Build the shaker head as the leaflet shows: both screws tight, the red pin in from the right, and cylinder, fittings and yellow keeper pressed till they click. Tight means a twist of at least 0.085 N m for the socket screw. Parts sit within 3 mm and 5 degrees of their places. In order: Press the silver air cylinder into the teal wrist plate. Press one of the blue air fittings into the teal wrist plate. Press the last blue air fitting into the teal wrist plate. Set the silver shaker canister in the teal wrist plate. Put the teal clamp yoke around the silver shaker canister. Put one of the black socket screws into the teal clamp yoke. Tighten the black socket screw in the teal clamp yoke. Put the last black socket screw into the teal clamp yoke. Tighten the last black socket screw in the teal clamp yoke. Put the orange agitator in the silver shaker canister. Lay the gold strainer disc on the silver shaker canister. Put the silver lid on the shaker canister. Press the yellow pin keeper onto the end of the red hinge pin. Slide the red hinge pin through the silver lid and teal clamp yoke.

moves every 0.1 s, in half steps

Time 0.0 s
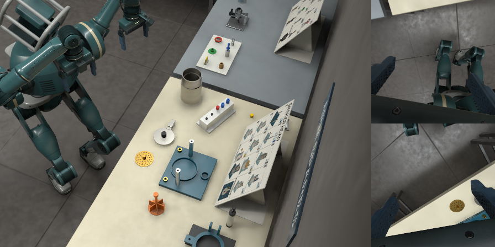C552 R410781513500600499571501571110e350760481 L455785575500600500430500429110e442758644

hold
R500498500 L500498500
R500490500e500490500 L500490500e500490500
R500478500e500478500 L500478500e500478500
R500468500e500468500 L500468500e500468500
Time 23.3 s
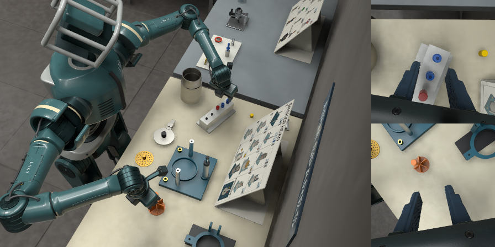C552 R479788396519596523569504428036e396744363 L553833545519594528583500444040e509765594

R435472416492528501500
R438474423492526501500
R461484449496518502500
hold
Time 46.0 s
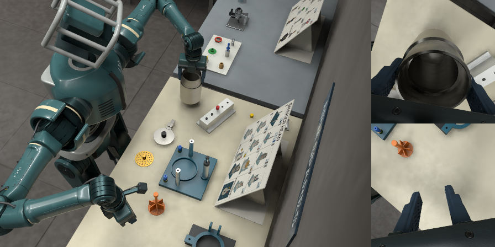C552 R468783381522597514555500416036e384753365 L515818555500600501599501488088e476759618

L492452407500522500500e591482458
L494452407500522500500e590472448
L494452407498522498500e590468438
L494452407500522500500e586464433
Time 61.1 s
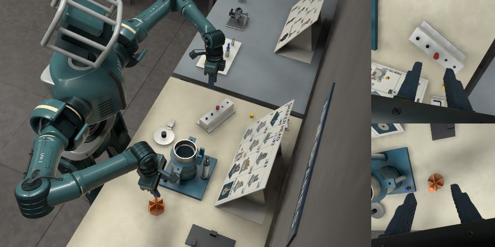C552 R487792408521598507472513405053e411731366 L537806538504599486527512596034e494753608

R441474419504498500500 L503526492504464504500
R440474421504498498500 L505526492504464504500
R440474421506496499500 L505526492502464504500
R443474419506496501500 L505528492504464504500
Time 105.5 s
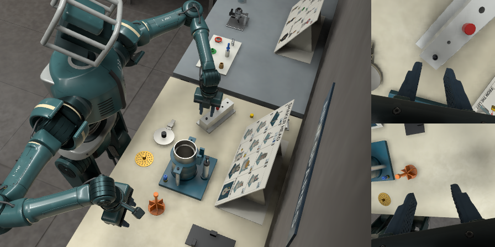C552 R467783381522597514476519405053e383752365 L532833521500600500597500477034e512757590

L502534496506500499500
L504538502
L503534508
L503524508
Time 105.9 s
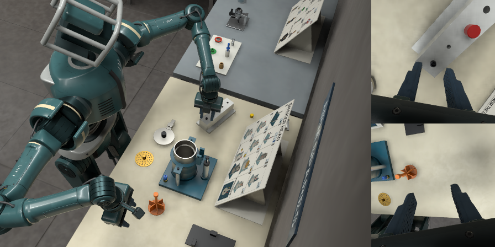C552 R467783381522597514476519405053e383752365 L533841521501600502597500477034e514760588

L501518508
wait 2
L500500500
hold
L500500500500500500466
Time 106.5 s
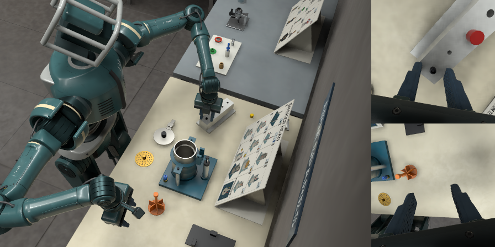C552 R467783381522597514476519405053e383752365 L533843522501600502597500477034e513761588

hold
hold
hold
hold
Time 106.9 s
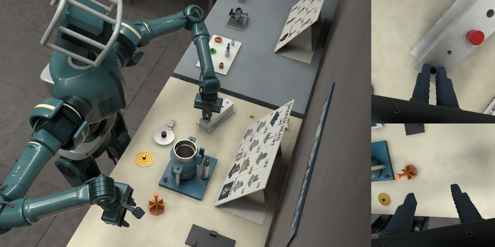C552 R467783381522597514476519405053e383752365 L533843522501600502597500477010e513761588

hold
L500496500
L500476500
L500458498500498500500
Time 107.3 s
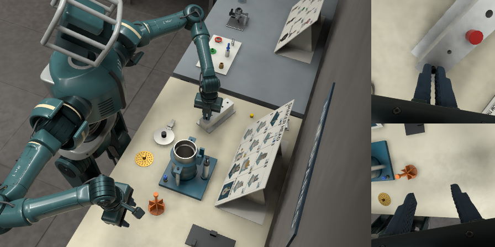C552 R467783381522597514476519405053e383752365 L533841522501600502597500477008e513760589

L497464490500486500500
L492480483500470500500
L490490479500464500500
L490492479500462500500
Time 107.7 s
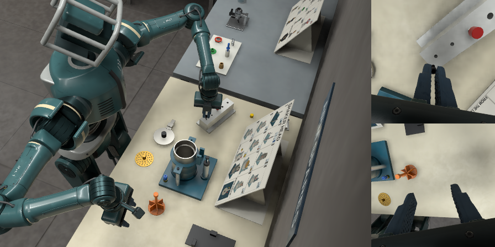C552 R467783381522597514476519405053e383752365 L532836519501600502600500495008e514759588

L490492481500462500500e510494485
L490490479500462500500
L492488479500464500500
L490490481500464500500
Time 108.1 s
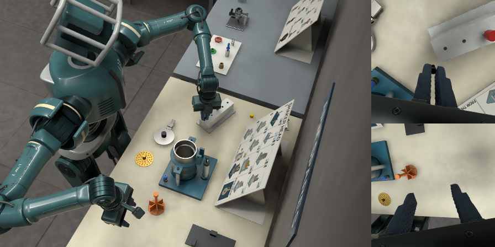C552 R467783381522597514476519405053e383752365 L530833514500600502597500523008e516758584

L490490481498462500500
L490488479500462498500
L492488481500462498500
L492488481500462500500
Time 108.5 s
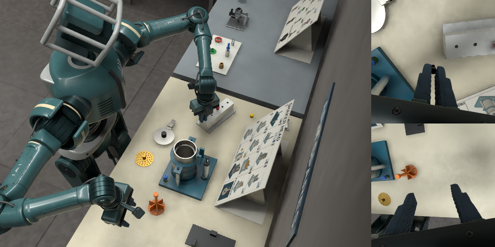C552 R467783381522597514476519405053e383752365 L528831510500600502587499549008e518758581

L492488481500462500500
L492488479500464500500
L492488479500464500500e510490483
L492488481500462500500
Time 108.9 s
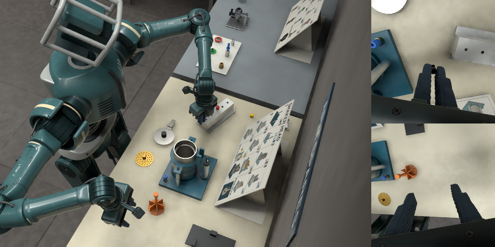C552 R467783381522597514476519405053e383752365 L526828506500600502570499571008e519757578

L492486481500462500500
L490486481500462500500
L492488481500462498500
L492488481500464498500
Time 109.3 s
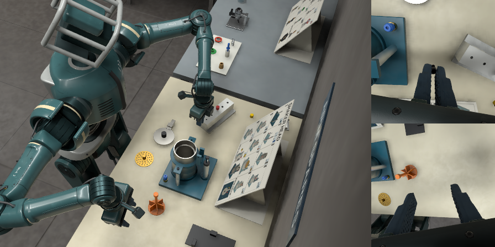C552 R467783381522597514476519405053e384753365 L524826502500600502547499588008e521757575

L492488481500464500500
L490488481498462500500
L490488481498462500500
L492488481500462500500
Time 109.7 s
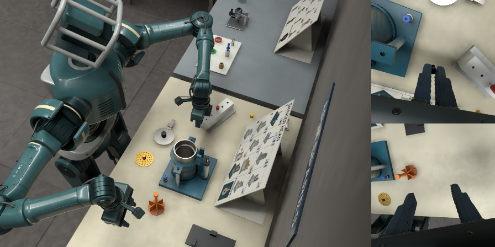C552 R467783381522597514476519405053e384753365 L522823497500600501521499598008e522756571

L492486479500462500500
L492486479500462500500
L492488481500462500500
L492488481500464500500
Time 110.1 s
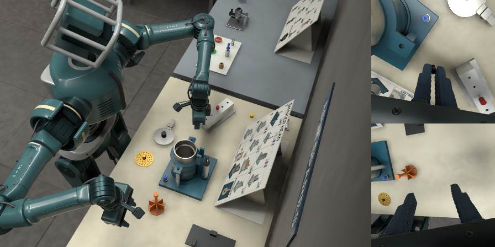C552 R467783381522597514476519405053e384753365 L521820493499600501493499600008e523756567

L490488481500464500500
L490490481500462500500
L492494481500462500500
L492496479500462500500e506494479
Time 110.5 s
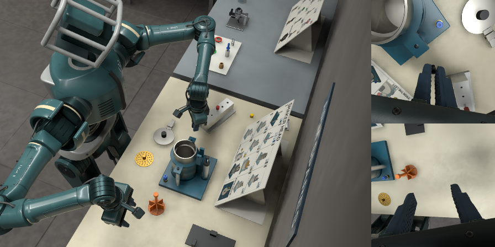C552 R467783381522597514476519405053e384753365 L519818489499600500465499594008e525755563

L490498479500462500500e504492478
L490500479500464500500
L488504479500464500500
L491502477500462500500
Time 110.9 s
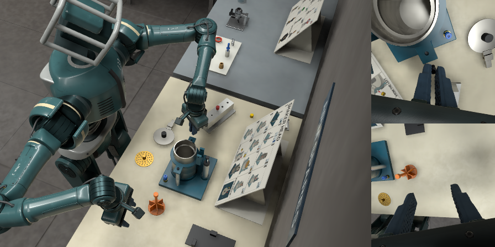C552 R467783381522597514476519405053e383751365 L517818484499600500441499581008e526754558

L491502477500462500500
L490502479500466500500
L493502487498478500500
hold
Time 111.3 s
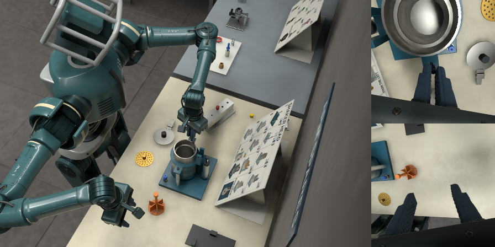C552 R467783381522597514476519405053e383751365 L515818480499600500424499564008e526755554

hold
hold
L504504498
L508510499
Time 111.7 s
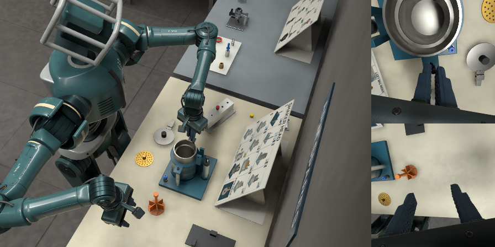C552 R467783381522597514476519405053e383751365 L515819480499600499423500564008e526755554

L508512499
L504512500
L500514500
L498516500
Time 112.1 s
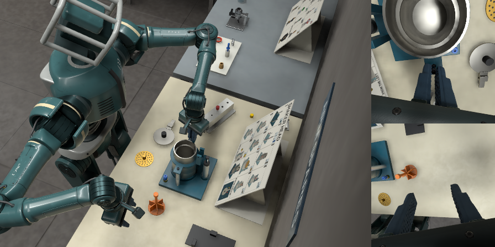C552 R467783381522597514476519405053e383751365 L516821480499600499423500564008e526757554

L500514500
L500512500
L500508500
hold
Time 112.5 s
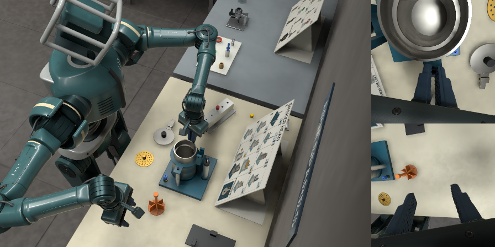C552 R467783381522597514476519405053e383751365 L516823480499600499423500564008e526758554

hold
L500508500500544500500
L500508500500588500500
L500508500500606500500
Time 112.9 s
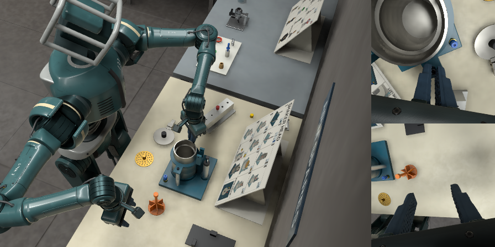C552 R467783381522597514476519405053e383751365 L516823480499600500455500589008e526758554

L500508500500608500500
L500508500500608500500e500494496
L500508500500608502500e500492496
L500506500500610502500
